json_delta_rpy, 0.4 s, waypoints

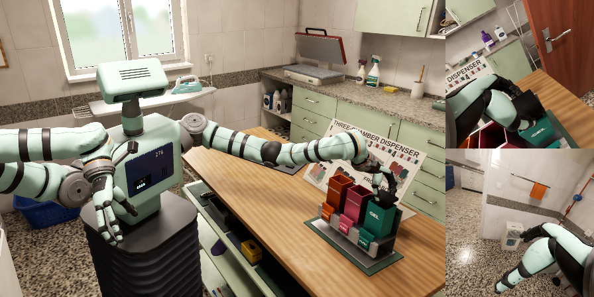R 350 -263 338, 43 20 -88, 59 -80 11, 81, tips 13 -10 103, 18 89 104, 3 90 105. L 706 362 221, 31 -12 -94, -38 -92 -1, 45, tips 13 -12 105, 17 -69 105, 3 -70 105. Base. Camera 853 -536 760, -59 69 -43, 77 64 -3

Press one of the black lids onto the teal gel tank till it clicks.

{"right": {"position": {"x": -0.4, "y": 1.6, "z": 0.5}, "rotation": {"roll": -0.1, "pitch": 0.0, "yaw": 0.0}}, "left": {"position": {"x": 0.3, "y": -0.1, "z": -2.7}, "rotation": {"roll": -0.4, "pitch": -0.2, "yaw": -0.5}, "grip": 0.38, "thumb": {"thumb_x": 4.0, "thumb_y": -40.0, "thumb_z": -15.0}, "index": {"index_x": -0.2, "index_y": 28.7, "index_z": -6.9}, "middle": {"middle_x": 1.2, "middle_y": 16.6, "middle_z": -3.8}}, "base": {"forward": 0.1, "left": -0.1, "turn_left": 0.0}}
